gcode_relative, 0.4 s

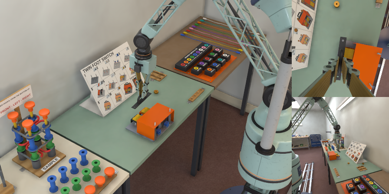R 693 187 181, 3 0 -100, -100 -5 -3, 10. Base. Camera -326 1623 1443, 46 -66 -59, -82 -57 1

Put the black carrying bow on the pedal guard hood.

G91 G1 X-87.4 Y13.7 Z12.4 A0.1 B0.1 C-1.9 S0.0
